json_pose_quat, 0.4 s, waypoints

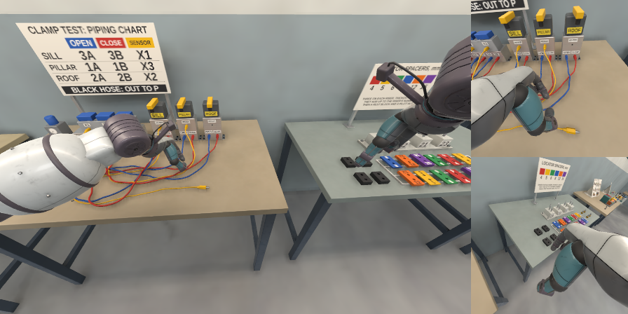R 540 -392 257, 14 17 -98, 50 -86 -8, 60, tips 22 3 153, 21 113 154, 9 54 92. L 710 161 101, 1 -43 -90, -93 -32 14, 13, tips 24 -34 133, 26 -82 135, 9 -54 93. Base. Head -4 40. Camera 227 -6 532, 76 -5 -64, -7 -100 0
{"right": {"position": [0.540, -0.392, 0.257], "rotation": [0.063, -0.961, -0.253, -0.091], "gripper": 0.060, "thumb": [0.022, 0.003, 0.153], "index": [0.021, 0.113, 0.154], "middle": [0.009, 0.054, 0.092]}, "left": {"position": [0.710, 0.161, 0.101], "rotation": [0.179, 0.803, -0.553, 0.130], "gripper": 0.013, "thumb": [0.024, -0.034, 0.133], "index": [0.026, -0.082, 0.135], "middle": [0.009, -0.054, 0.093]}, "base": [0.000, 0.000, 0.000], "head": [-0.070, 0.699]}

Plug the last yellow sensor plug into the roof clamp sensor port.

{"right": {"gripper": 0.061, "thumb": [0.021, 0.003, 0.153]}, "left": {"position": [0.685, 0.162, 0.072], "rotation": [0.144, 0.717, -0.669, 0.132], "thumb": [0.024, -0.035, 0.133]}}
